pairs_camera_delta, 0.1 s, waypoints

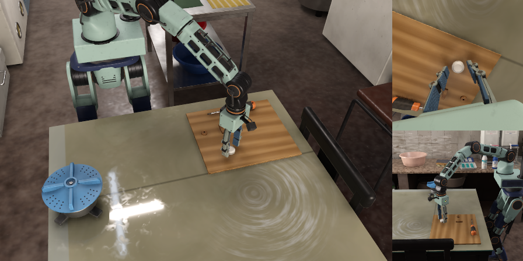R 126 57 1316, -1 70 72, -63 55 -55, 55. Base. Camera 1009, 2 -71 -71

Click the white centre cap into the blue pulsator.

position x=-1 y=+2 z=+1 rotation rx=-0.4 ry=-0.4 rz=-0.4 | base forward=+0 left=+0 turn_left=+0.0
